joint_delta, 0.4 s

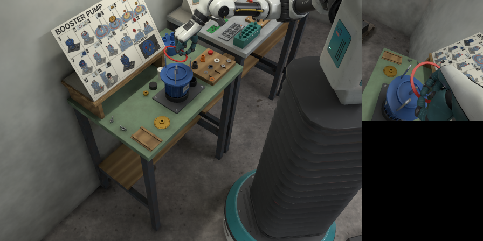R joints 2 49 112 62 -61 -9, 465 -346 983, 11 13 -99, 89 43 15, 0, tips 18 35 107, 19 51 108, 7 45 64, -10 42 58, -22 41 52. Torso joints 430. Base. Camera 574 733 1898, -6 -63 -77, -100 9 0

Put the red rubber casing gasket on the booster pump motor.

R514483477514475489500t501505498i501496497m500500500r500500500l500500500 B500500500
